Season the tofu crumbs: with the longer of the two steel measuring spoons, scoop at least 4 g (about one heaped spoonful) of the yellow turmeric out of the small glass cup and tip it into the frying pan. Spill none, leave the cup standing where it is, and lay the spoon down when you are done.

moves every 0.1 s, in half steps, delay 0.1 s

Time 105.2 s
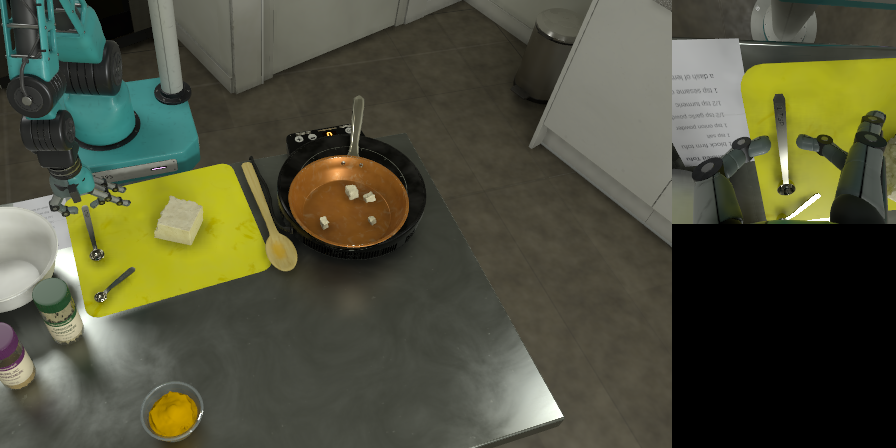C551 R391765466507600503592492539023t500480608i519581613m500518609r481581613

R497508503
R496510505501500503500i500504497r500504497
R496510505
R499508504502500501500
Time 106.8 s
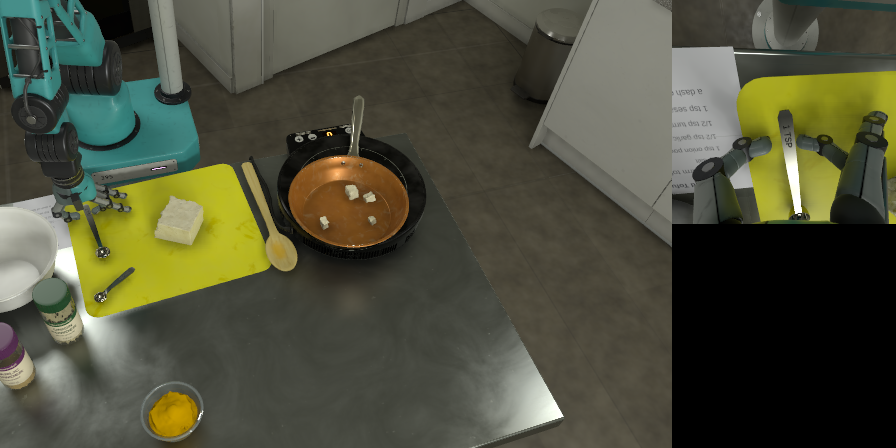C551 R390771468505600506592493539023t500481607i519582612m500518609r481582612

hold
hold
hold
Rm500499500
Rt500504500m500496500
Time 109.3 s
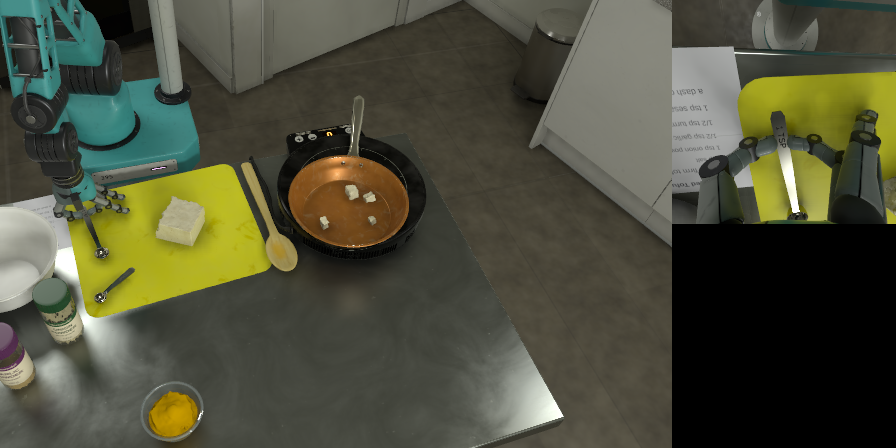C551 R390771468505600506592493539008t500486608i519577616m500509609r481577616

R500496500
R500490500
R503484499
R504480495498500499500
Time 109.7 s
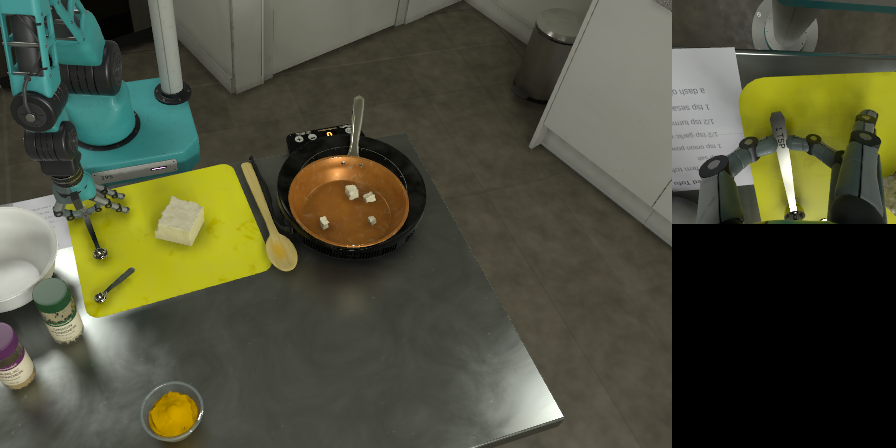C551 R390770468505600506592493539007t500486608i519577616m500508609r481577616

R506478489494500498500t500502499m500497499r500503498
R509476480490502497500t500503499
R513476473489502496500
R515480471489500494500
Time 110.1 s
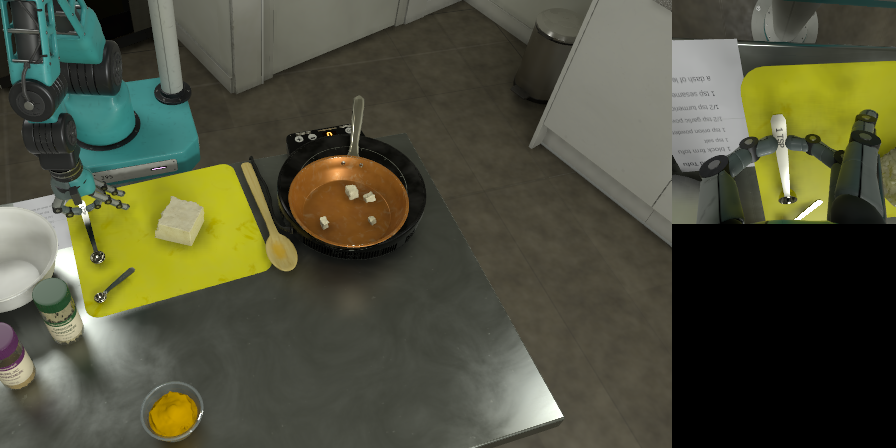C551 R392765465507600501592493539006t500487608i519577616m500508609r481579615

R514484475489500494500
R510488480490502497500
R506492487492502498500
R502498492
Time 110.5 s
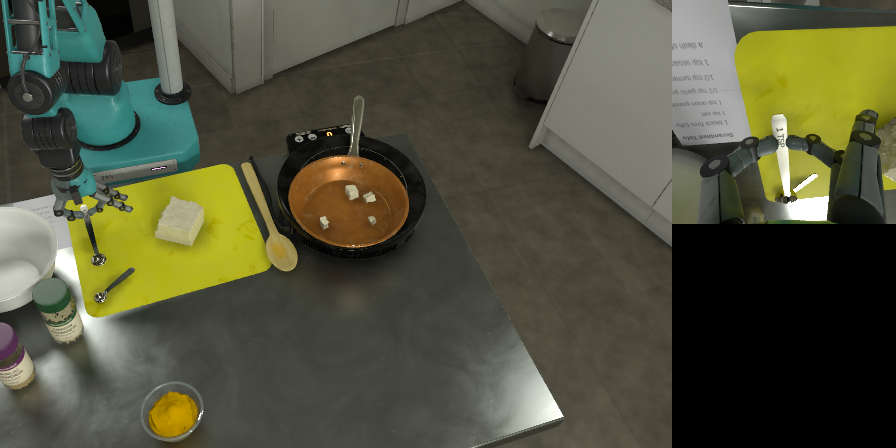C551 R395762460510599494592494538006t500487608i519577616m500508609r481580614

R501500498
hold
hold
R509496499501504496500
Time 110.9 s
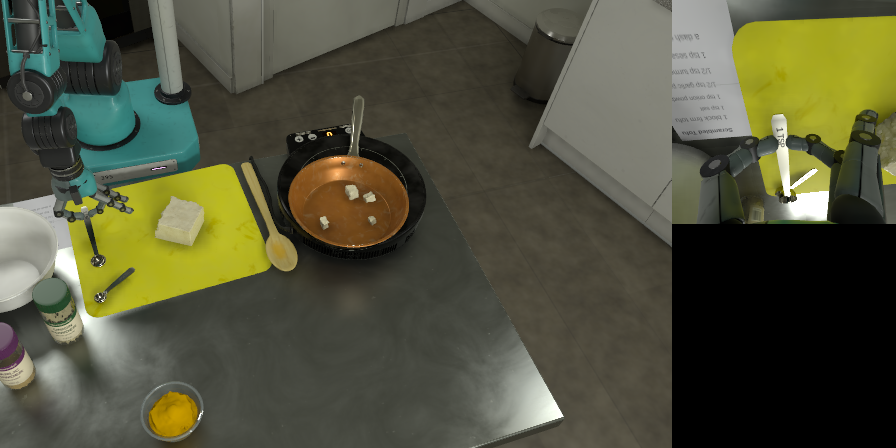C551 R395762459510599493592493538006t500487608i519577616m500508609r481580614

R521490494502510492500
R536482486504520489500
R550474480505528483500
R562466469505534477500
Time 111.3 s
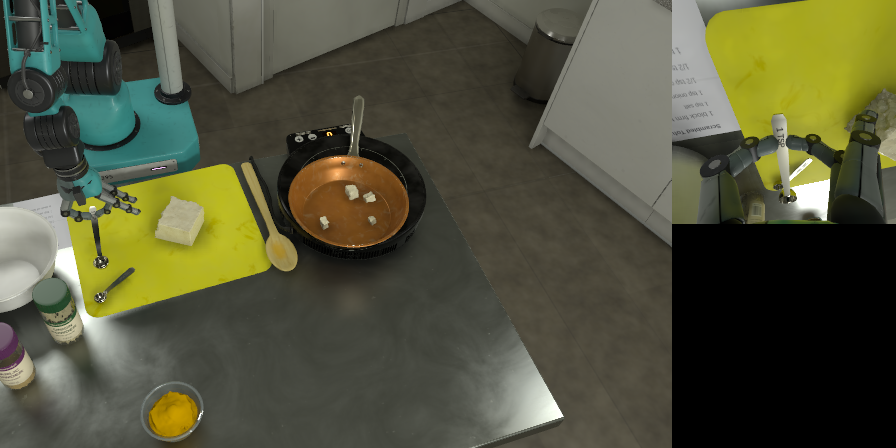C551 R402758456518598493596484525006t500487608i519577616m500508609r481580614

R568464458508540473500
R571464449509542471500
R569468442508542473500
R569468436511542472500
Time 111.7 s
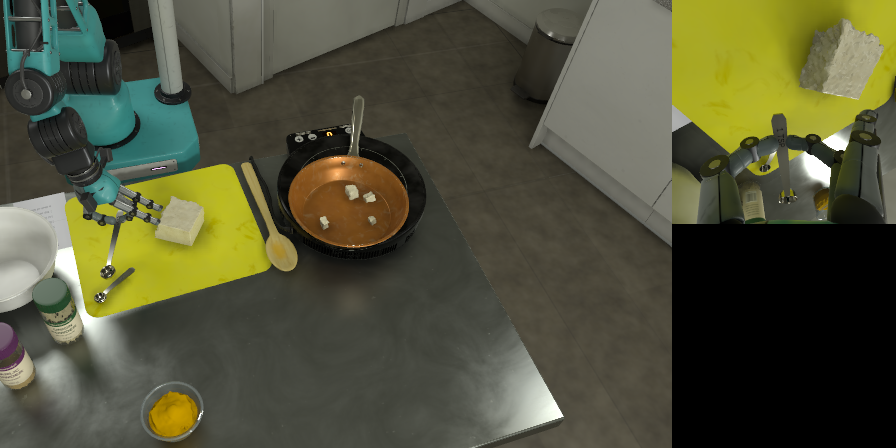C551 R418750446534594491594465494006t500487608i519577616m500508609r481580614

R568468431511542472500
R563470427511540472500
R562470423511540472500
R561470421513540473500
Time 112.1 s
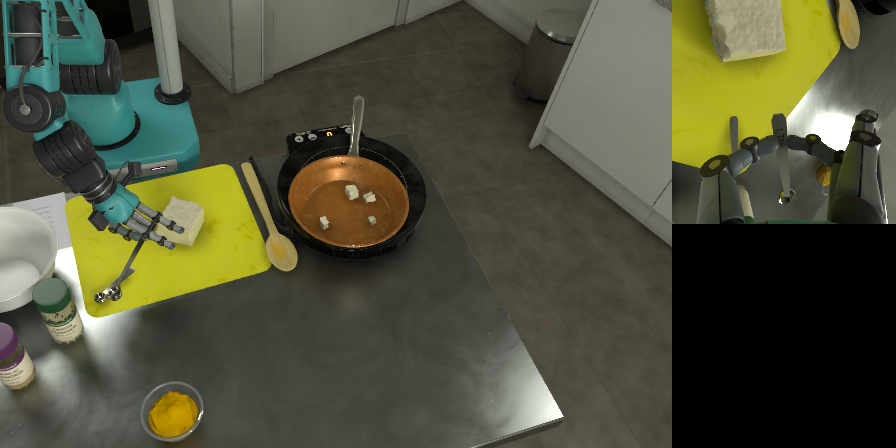C551 R432743429549586486578449463006t500487608i519577616m500508609r481580614

R559470420513540473500
R557472417513540471500
R556472415513540471500
R555472412513540471500
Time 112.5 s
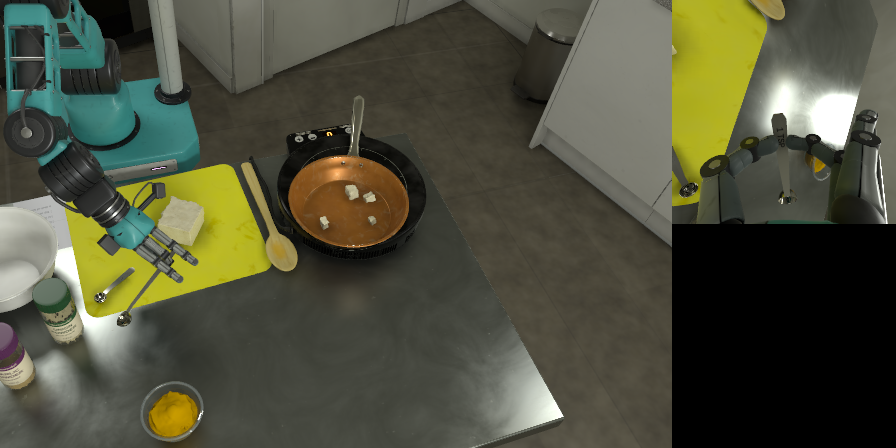C551 R445737411561576478551441437006t500487608i519577616m500508609r481580614

R552472416513540471500
R550474413514538469500
R549476411515538467500
R547480412517536467500
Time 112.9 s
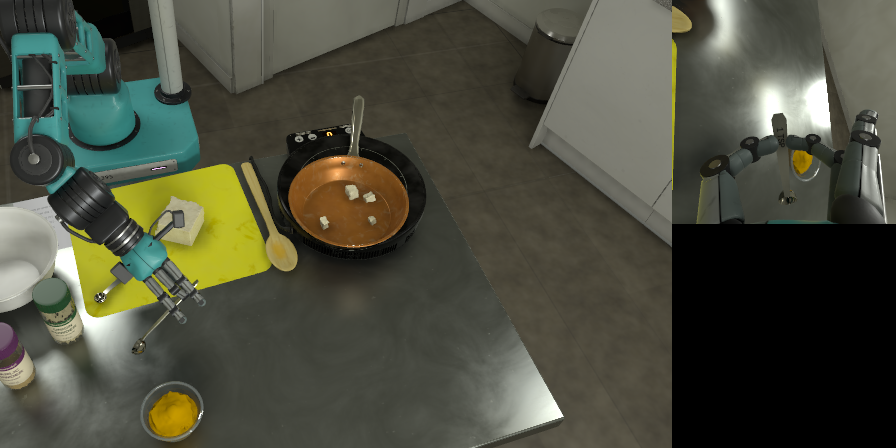C551 R456731392569565467517442421006t500487608i519577616m500508609r481580614

R546484414517536467500
R545492411515536467500
R542494415515534467500
R535498423514530469500
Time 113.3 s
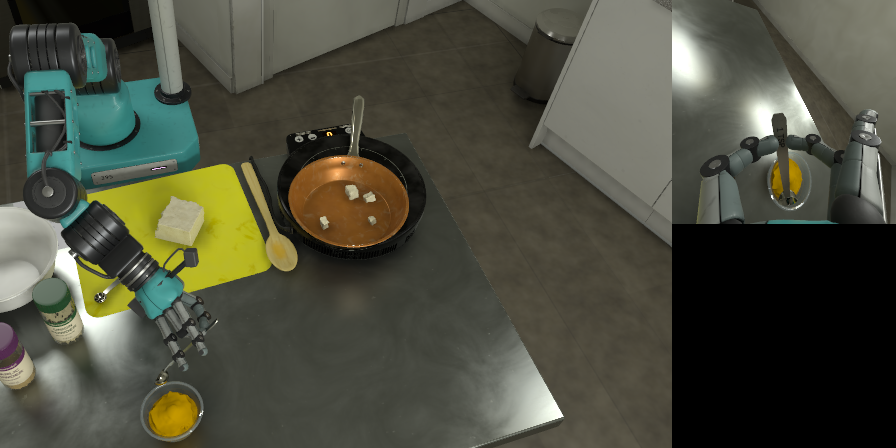C551 R466728373573552456482452414006t500487608i519577616m500508609r481580614

R529500434513526473500
R519502454508518482500
R513502473504512489500
R506502487502506494500
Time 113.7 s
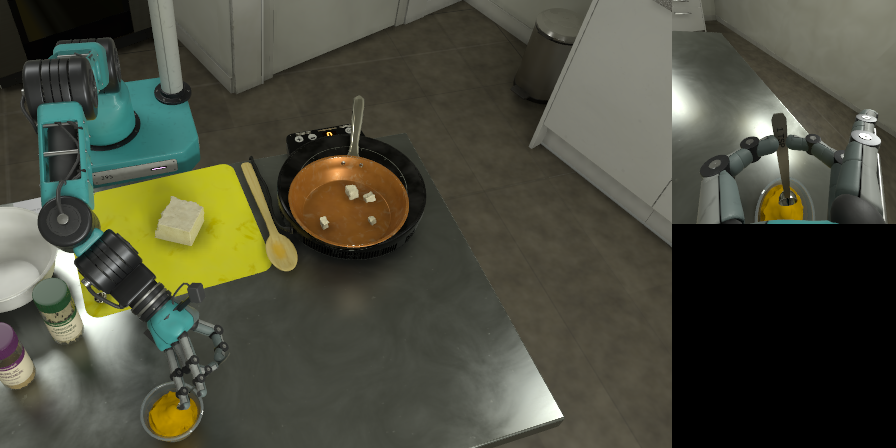C551 R471728362574545449464462415006t500487608i519577616m500508609r481580614

R501500496501502498500
hold
hold
R499502497
R499508496
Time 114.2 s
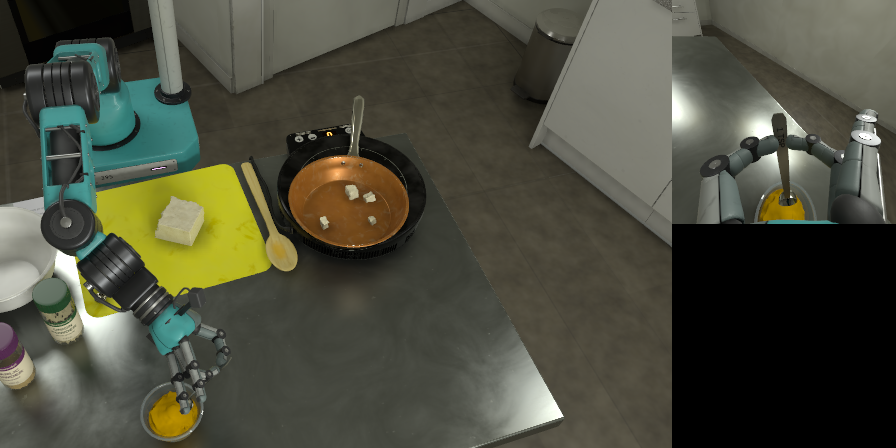C551 R471728361573544448462463415006t500487608i519577616m500508609r481580614

R497516495503498499500
R497520495
R497526495503498499500
R499528496503496499500
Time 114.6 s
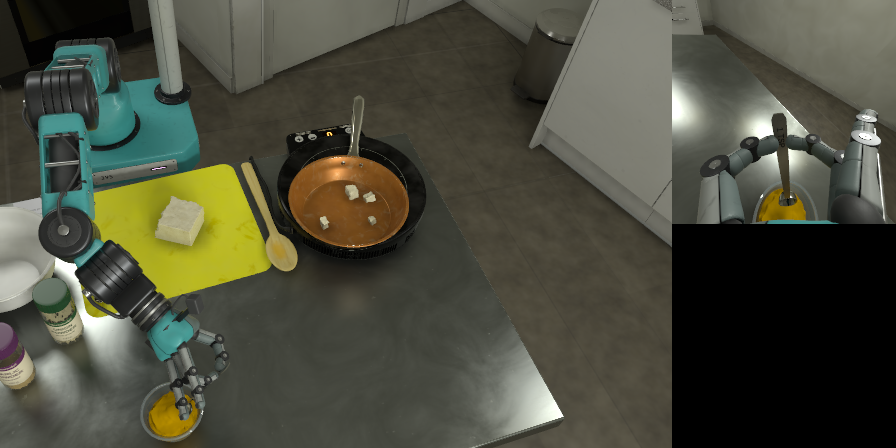C551 R471732360574544450463464414006t500487608i519577616m500508609r481580614

R497530497502496501500
R498526499501496503500
R499526502503496505500
R501524503503494509500
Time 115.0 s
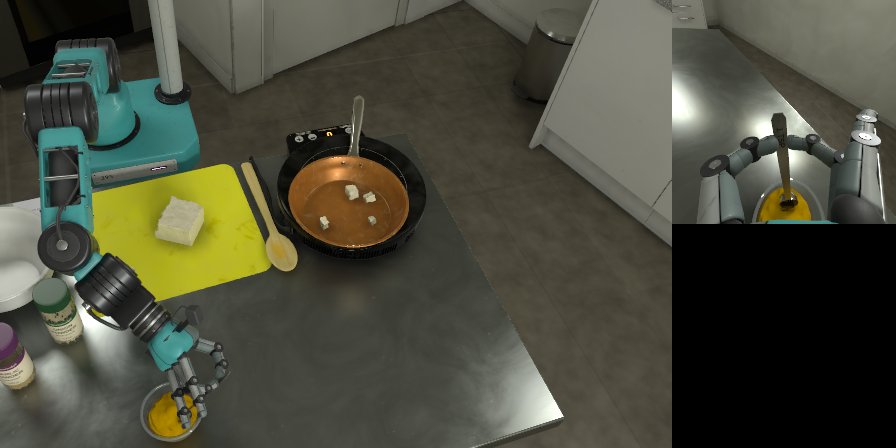C551 R470737360575545452465465413006t500487608i519577616m500508609r481580614

R501524504506490514500
R501524509507488519500
R501522511504488522500
R500520513502484526500
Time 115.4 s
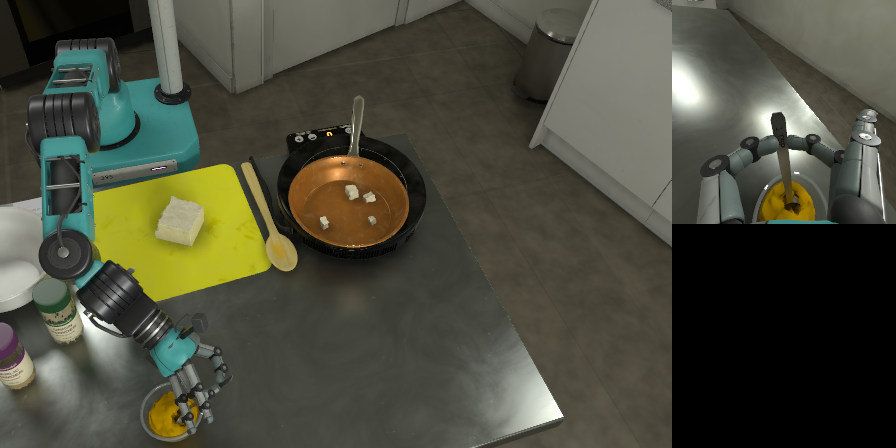C551 R471743361572556460477465409006t500487608i519577616m500508609r481580614

R500520515502482528500m500496498
R501518517501482530500
R504514520499482529500
R502510520497482529500
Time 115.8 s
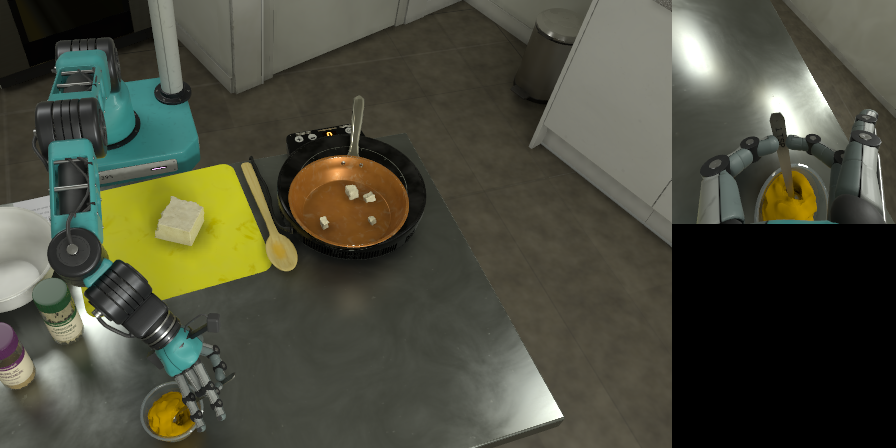C551 R471748365564571470496463407006t500487608i519577616m500508609r481580614

R504508520497480529500
R504508520495478528500
R502508521494478525500
R501506523494476525500
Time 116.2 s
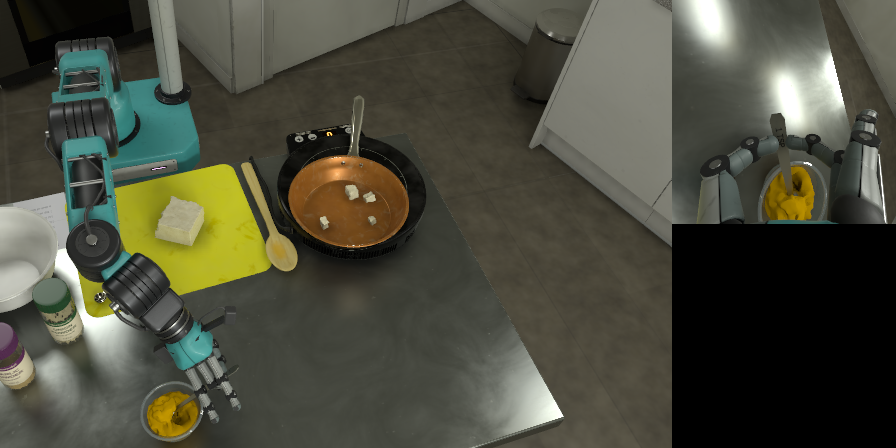C551 R471750369552582476519462409006t500487608i519577616m500508609r481580614

R499508523495476523500
R497508522495474523500
R495508522495474523500
R493508521497476524500
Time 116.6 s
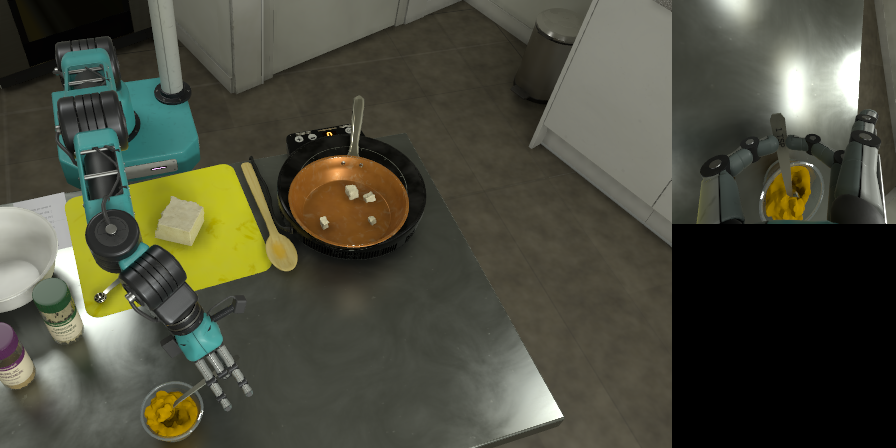C551 R470752374541589481542464417006t500487608i519577616m500508609r481580614

R494506519500476525500
R494504519502476526500
R491506516502476526500
R491506516500476525500
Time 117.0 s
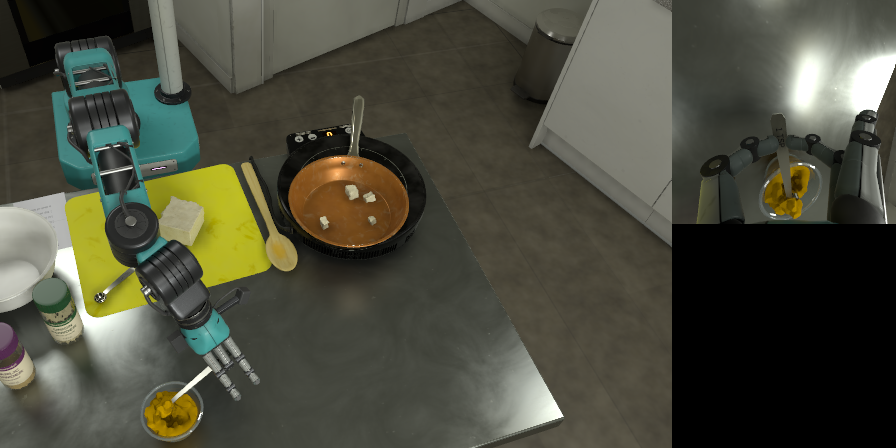C551 R469753379527596488562473426006t500487608i519577616m500508609r481580614

R487506515498478527500
R487504515498478527500
R485502514498478527500
R485500514497478524500
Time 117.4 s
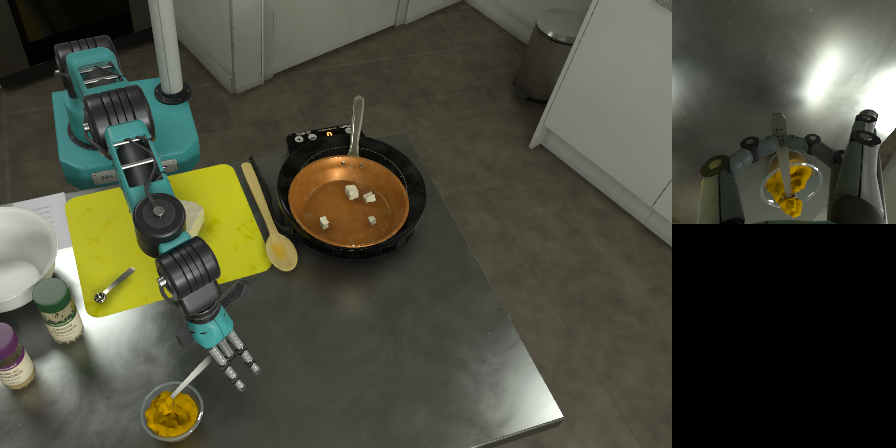C551 R465754382510599490578486439006t500487608i519577616m500508609r481580614

R486496512498480520500
R484496510497482516500
R489496507499486510500
R492496504500492506500
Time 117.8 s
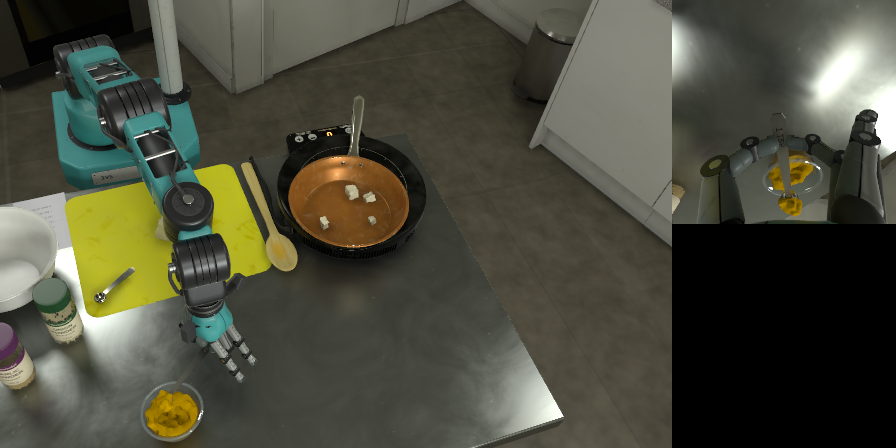C551 R462753384498599489587496451006t500487608i519577616m500508609r481580614

R497498501499496504500
hold
hold
hold
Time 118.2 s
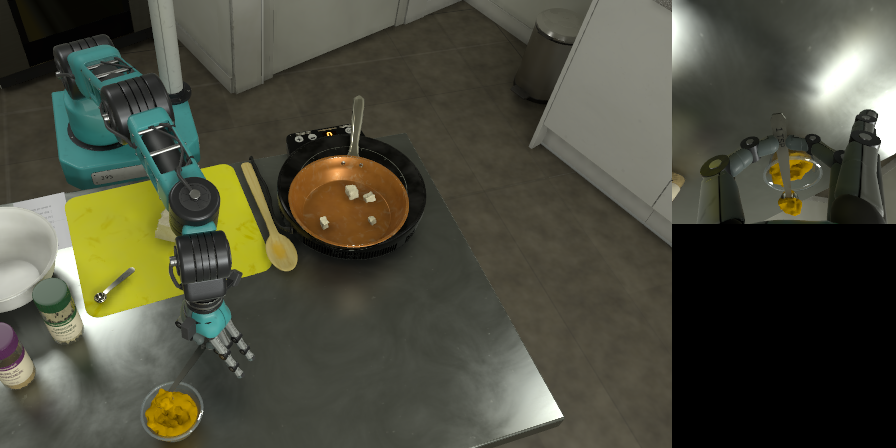C551 R461753385496599488588498453006t500487608i519577616m500508609r481580614

hold
hold
R503500503
R508496509500502500500
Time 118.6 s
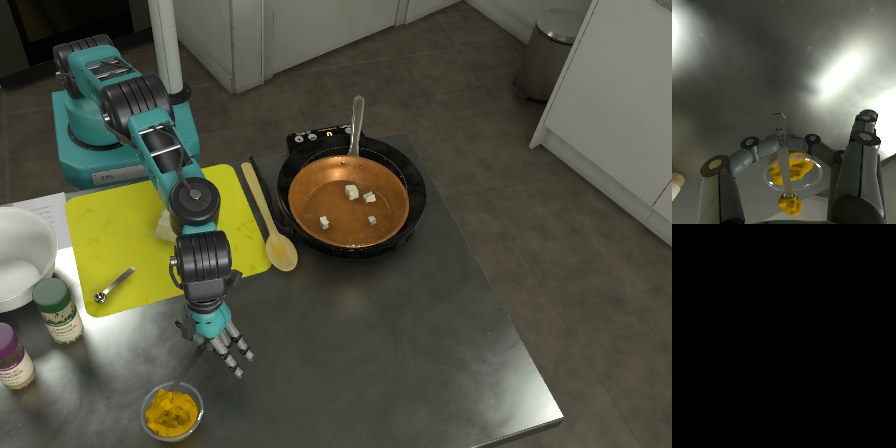C551 R462753385496599488588498453006t500487608i519577616m500508609r481580614

R515492517502504501500
R522488524502504501500
R531484535502506501500
R539480544503508499500
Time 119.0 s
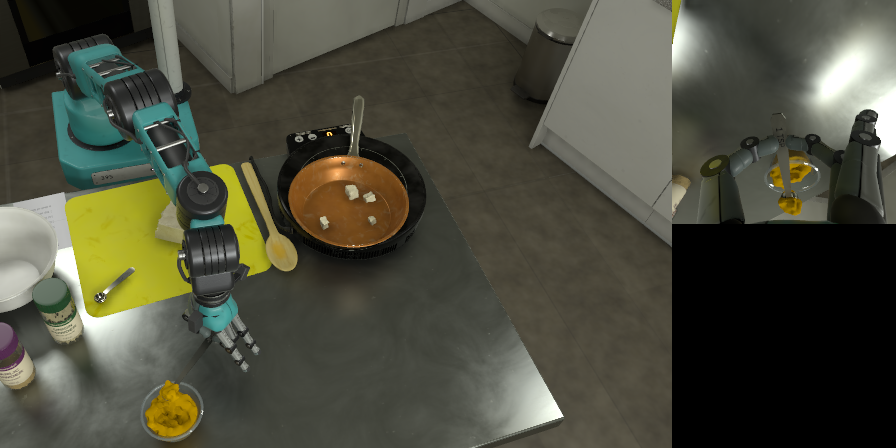C551 R465751389496599490587499451006t500487608i519577616m500508609r481580614

R546476552504508499500
R550474560504508501500
R555472566504510501500
R557470571503512499500
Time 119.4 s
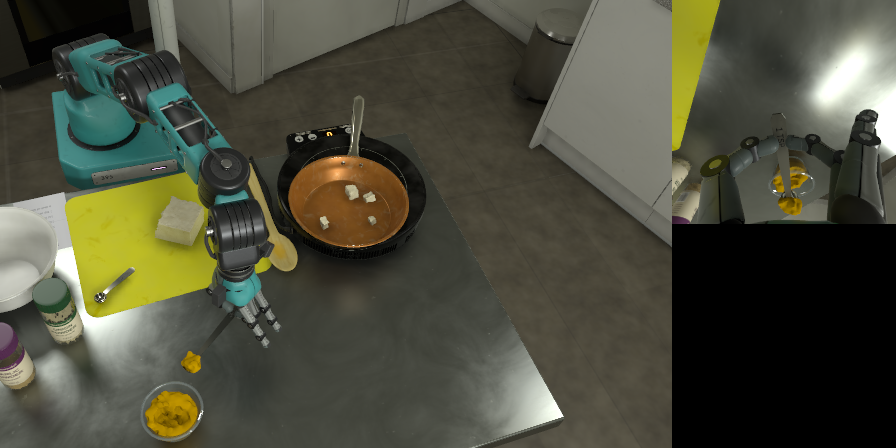C551 R476746401495600492584500446006t500487608i519577616m500508609r481580614

R557472571503510499500
R559470573503510499500
R558472575504512499500
R558474577503510499500
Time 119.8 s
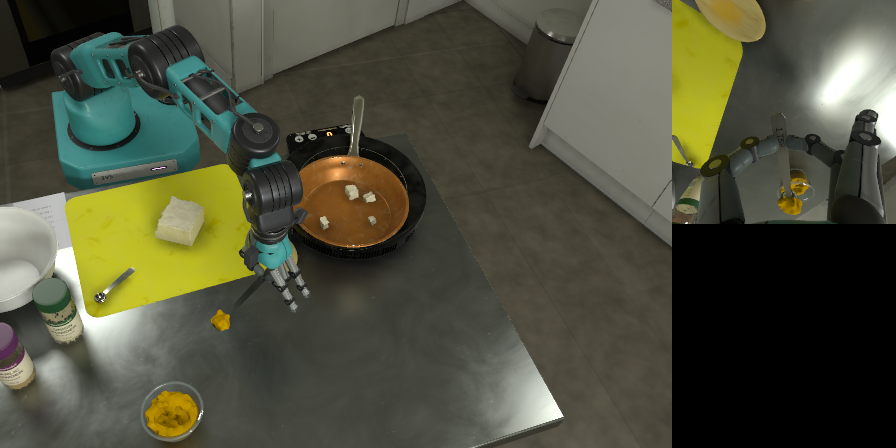C551 R488740417496600494579500439006t500487608i519577616m500508609r481580614

R558476577502510501500
R558478577502510501500
R558482577501510498500
R556484576501512498500
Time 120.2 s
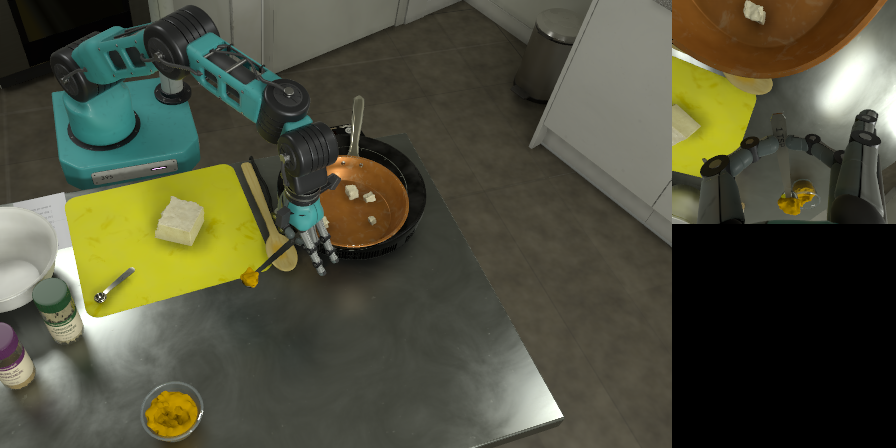C551 R501735433495600496574501433006t500487608i519577616m500508609r481580614

R559488579501512498500
R557492579501512498500
R557494579499512496500
R557498579499512496500
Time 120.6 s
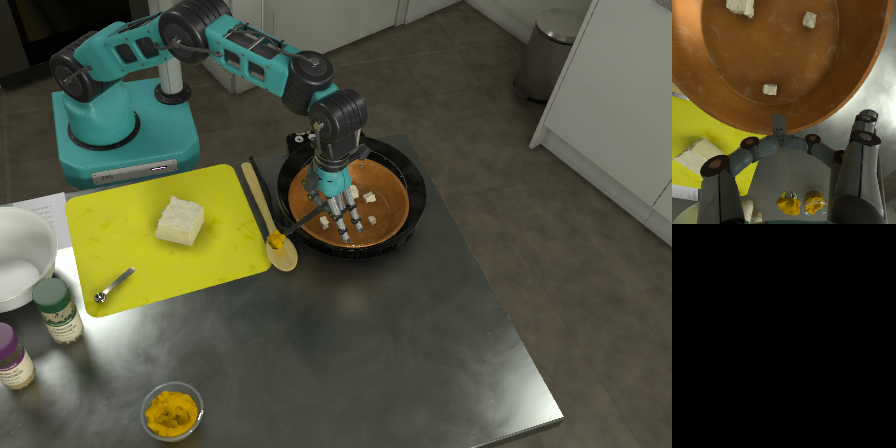C551 R514732451497600496568500426006t500487608i519577616m500508609r481580614

R559500579498514493500
R558502577497516489500
R554500569497518484500
R552498562496520480500
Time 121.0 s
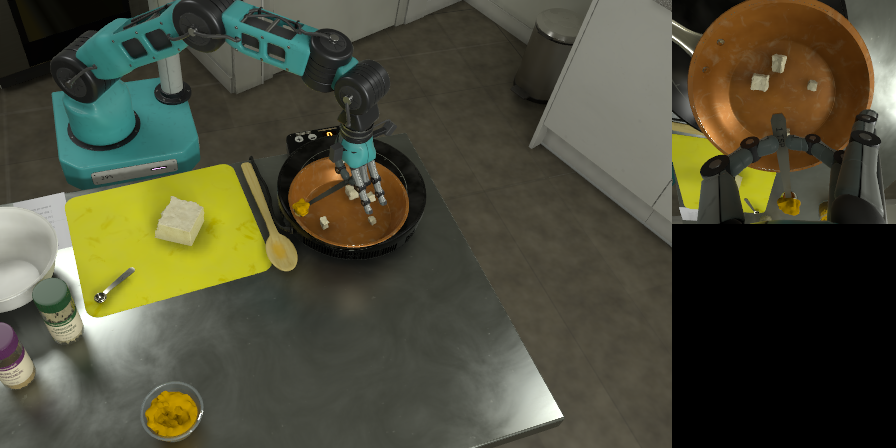C551 R526732467503600494559494419006t500487608i519577616m500508609r481580614

R543494549495520475500
R535492536496520472500
R524486522498518468500
R517484514498518466500
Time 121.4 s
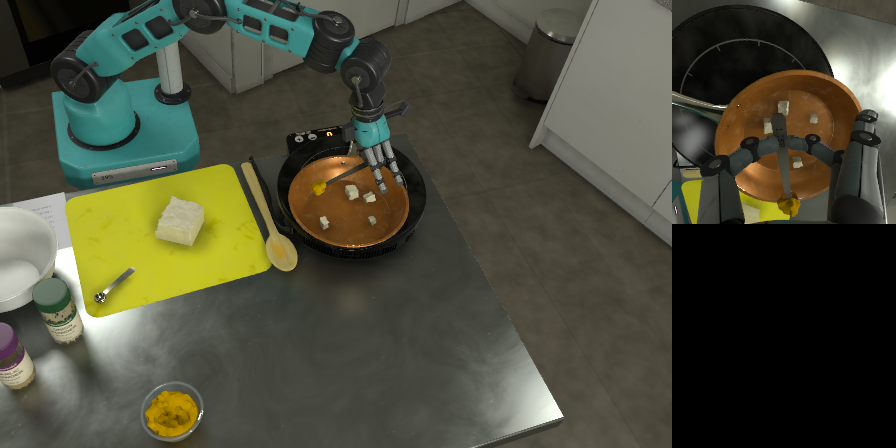C551 R536731477520597490543482412006t500487608i519577616m500508609r481580614

R511482506500518466500
R510484503500518466500
R504484501500516466500
R502482501500516466500
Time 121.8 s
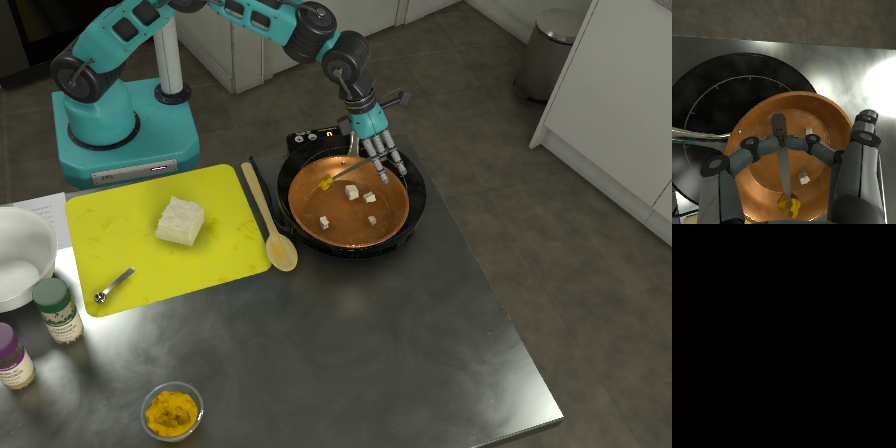C551 R538727478542589485525472407006t500487608i519577616m500508609r481580614

R498480499501516465500
R496482499503516465500
R495482496503514465500
R493484496501514465500
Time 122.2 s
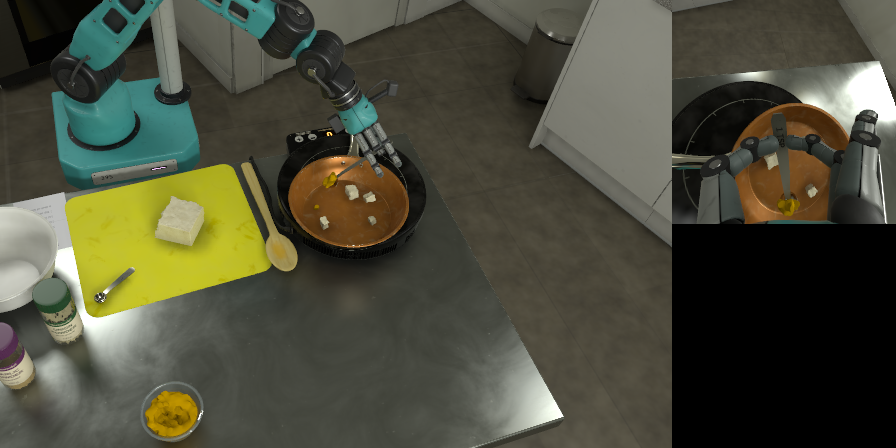C551 R538723478562576479506469405006t500487608i519577616m500508609r481580614

R490482497503514465500
R489482496503514465500
R487484494503514465500
R487486496501512465500
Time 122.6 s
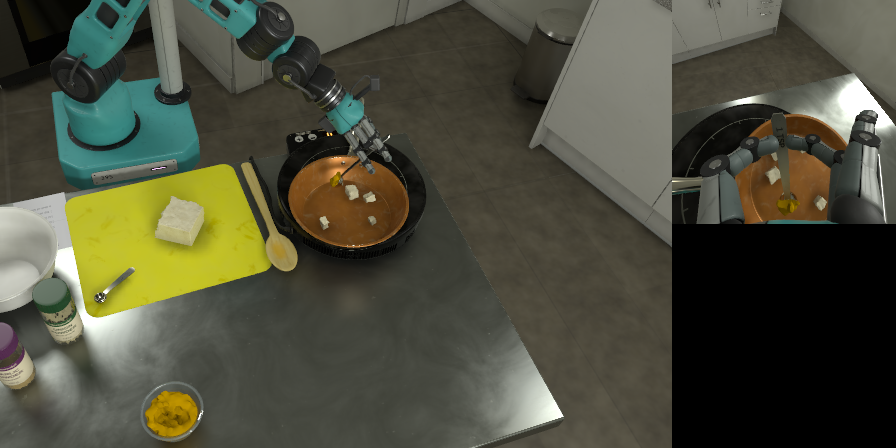C551 R536719477577558473488472405006t500487608i519577616m500508609r481580614

R485488495501512465500
R482486497501512463500
R480486496501510463500
R478488495501508463500
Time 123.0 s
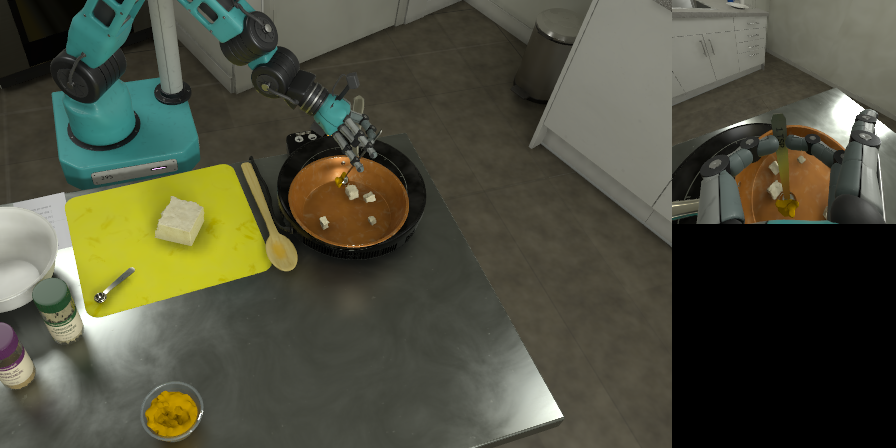C551 R533716476587535466473478406005t500487608i519577616m500507609r481580614

R477490495499506464500
R477490495497506463500
R475492494495506463500
R472494495493504462500
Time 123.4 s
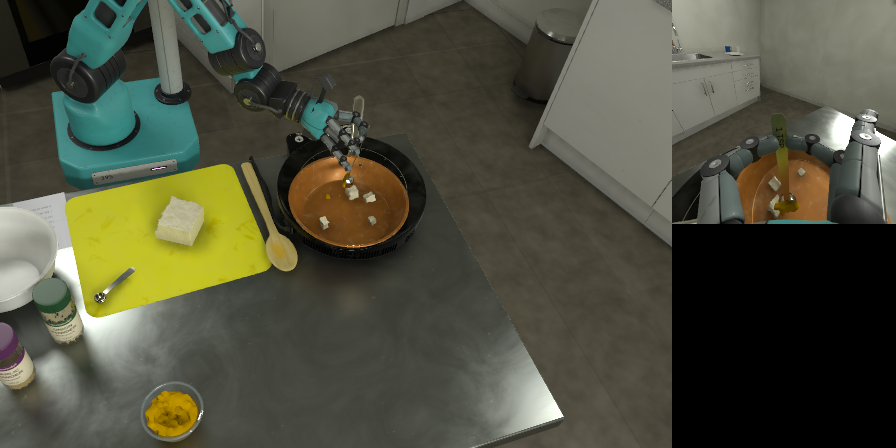C551 R528713475592510462463486408005t500487608i519577616m500507609r481580614

R470492495489504463500
R470494497486502464500
R469494499484502464500
R468494496484504464500
